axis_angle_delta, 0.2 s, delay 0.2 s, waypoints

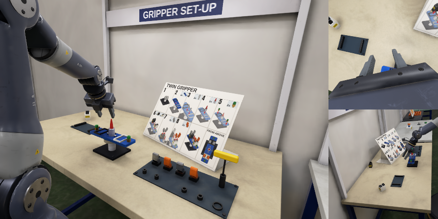R 479 210 128, 51 25 -82, 44 -90 0, 50. Base. Camera -42 -423 373, 82 51 -26, 54 -84 5

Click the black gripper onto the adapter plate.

position: 16.3 1.5 -2.1; rotation: -0.03 -0.53 -0.85 2.9; gripper: 7.0
base: 0.0 0.0 0.0
